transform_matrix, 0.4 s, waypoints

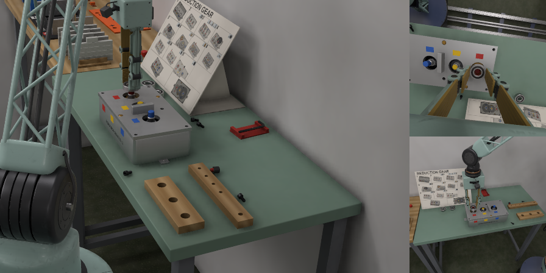R 645 -403 141, 0 0 -100, 100 1 0, 45. Base. Camera -1006 161 869, 80 -39 -46, -41 -91 5
matrix: -0.014 1.000 -0.002 0.645 1.000 0.014 0.000 -0.403 0.000 -0.002 -1.000 0.141; gripper: 0.045
base: 0.000 0.000 0.000

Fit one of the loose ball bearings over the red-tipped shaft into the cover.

matrix: -0.014 1.000 -0.001 0.645 1.000 0.014 0.000 -0.403 0.000 -0.001 -1.000 0.132; gripper: 0.035
